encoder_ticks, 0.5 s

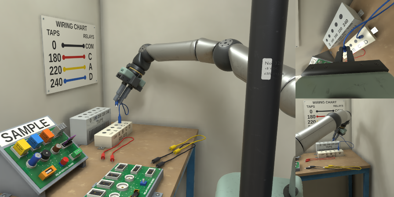R joints -30 68 60 44 -22 71 11, 427 630 152, -34 45 -82, 66 -51 -56, 11. Torso joints 455. Base. Camera -525 201 343, 94 30 -18, 30 -95 0
1704,2821,2730,2544,1799,2859,2175,11,455,0,0,2048

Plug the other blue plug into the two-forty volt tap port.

1712,2830,2779,2585,1699,2606,1814,0,455,0,0,2048
